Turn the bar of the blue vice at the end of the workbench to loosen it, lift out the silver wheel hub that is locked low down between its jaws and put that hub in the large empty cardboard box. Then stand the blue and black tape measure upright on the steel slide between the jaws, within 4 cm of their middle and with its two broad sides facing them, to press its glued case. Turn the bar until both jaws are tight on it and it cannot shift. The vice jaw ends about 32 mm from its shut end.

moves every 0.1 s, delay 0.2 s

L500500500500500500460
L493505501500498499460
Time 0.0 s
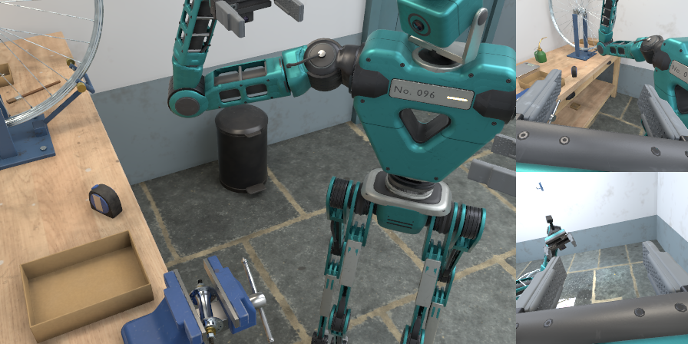C540 R503584441547507412412503453094e459651499 L578615396422507562562515577094e645672396

L482513501500494498460
L470522502501491496460
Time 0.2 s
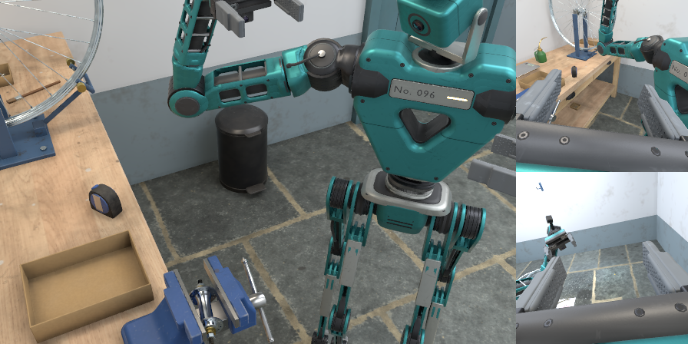C540 R503584441547507412412503453094e459651499 L577616396421507561561515577086e645673397

L461530502501488495460
L456535502501485494460
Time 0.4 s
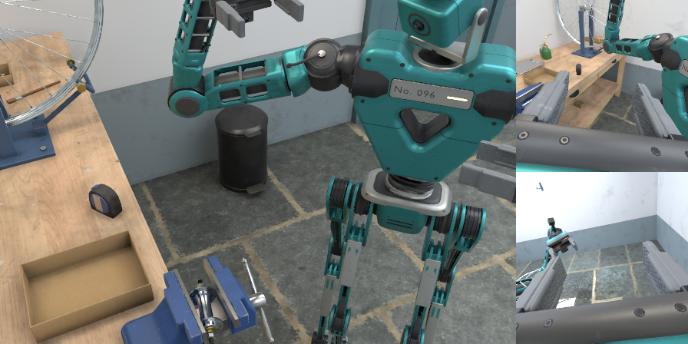C540 R503584441547507412412503453094e459651499 L570621397418509556557513581068e644675398

L453538502502484494460
L451539502502483493460e491518513
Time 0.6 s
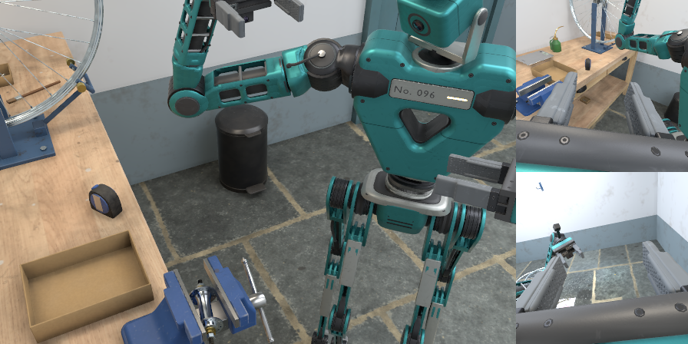C540 R503584441547507412412503453094e459651499 L560629397412513547548510587050e644679401

L451540502501483493460e488516513
L453541501501483493500e486515513
